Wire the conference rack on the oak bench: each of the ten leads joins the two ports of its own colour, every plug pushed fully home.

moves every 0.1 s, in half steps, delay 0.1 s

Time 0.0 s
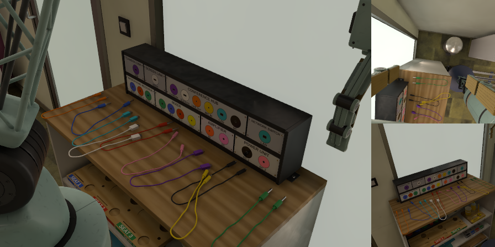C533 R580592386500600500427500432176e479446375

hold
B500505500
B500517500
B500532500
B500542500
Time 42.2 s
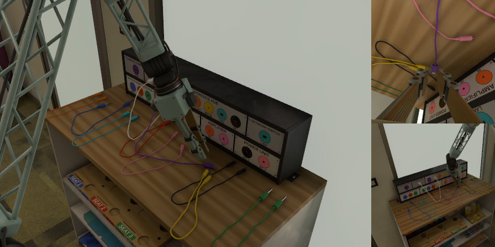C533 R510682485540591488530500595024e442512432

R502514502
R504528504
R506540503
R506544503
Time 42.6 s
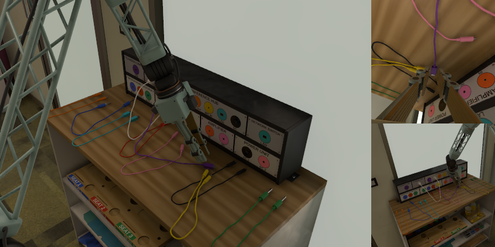C533 R510686485540591487530500595024e443514434

R506538503
R504524502
R510510497
R518502494
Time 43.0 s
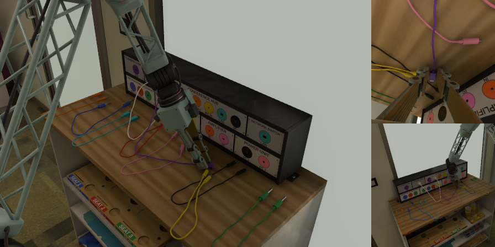C533 R511693485540591487530500595024e446518439

R516502495
hold
hold
R502502500500500498490
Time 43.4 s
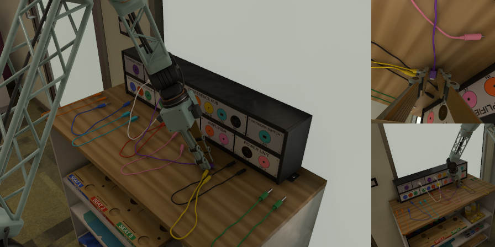C533 R514693485540591488530500595024e448518438

R502502500500500500490
R502502500500500500476
hold
hold
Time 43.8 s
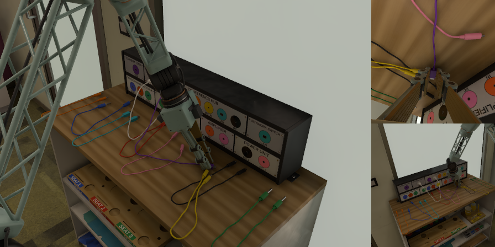C533 R514693485540591487530500595017e448518438

hold
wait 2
R496480500500496500500
R490458505500492500500
R476434518500486500500
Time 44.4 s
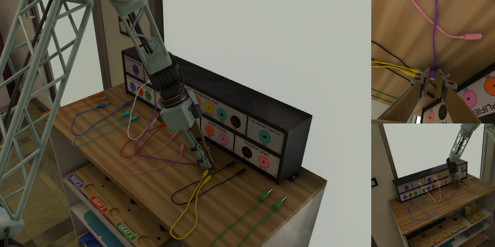C533 R514692485540591488529500596016e447517437

R463428540500482500500
R451424557498480500500
R448430565498480500500
R446436569500480500500
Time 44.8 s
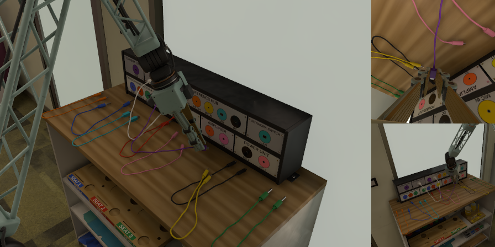C533 R506677492542590493516500599016e437510430

R446434569500478502500
R448434569500478502500
R448436569502478502500
R445442573502478502500
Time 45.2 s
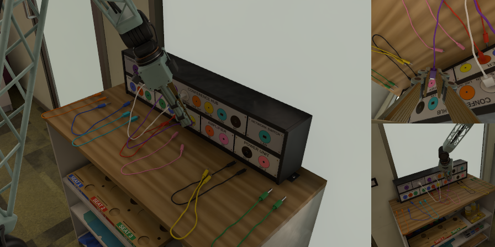C533 R495662508543590499500501600016e427505427

R443452578502478502500
R437468582500476500500
R436484586502476500500
R434494588502478502500
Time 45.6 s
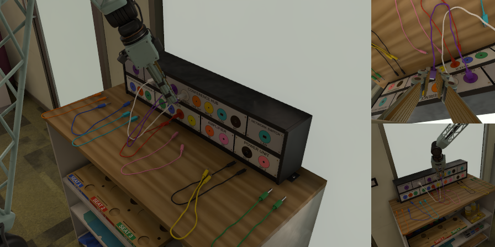C533 R482651524542591506483501599016e420505428

R436498586502478502500
R436500588504478502500
R434500588504478502500
R434500588504476502500
